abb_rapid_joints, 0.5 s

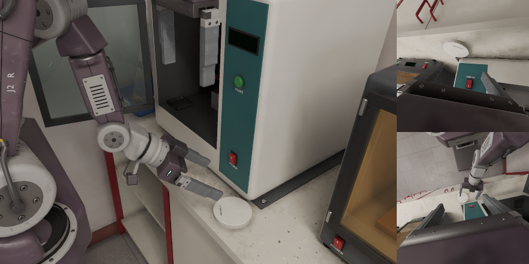R joints -7 8 75 0 96 7, 379 -149 1291, 0 0 -100, 0 100 0, 110. L joints -48 47 123 29 -44 -6, 457 -124 981, 73 -31 -61, 40 92 1, 110. Torso joints 747. Camera 82 -604 1506, 49 68 -54, 82 -58 0
T_ROB_R: MoveAbsJ [-7.2,8.4,75.2,-0.1,96.4,7.1], vmax, fine, tool0;
T_ROB_R: g_MoveTo 110.0;
T_ROB_L: MoveAbsJ [-48.1,47.4,123.1,28.6,-44.3,-6.1], vmax, fine, tool0;
T_ROB_L: g_MoveTo 110.0;
Set_torso [746.5];

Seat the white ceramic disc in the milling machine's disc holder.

T_ROB_R: MoveAbsJ [-7.1,8.4,75.2,0.0,96.4,7.1], vmax, fine, tool0;
T_ROB_L: MoveAbsJ [-55.4,60.8,106.9,43.6,-46.8,-10.3], vmax, fine, tool0;
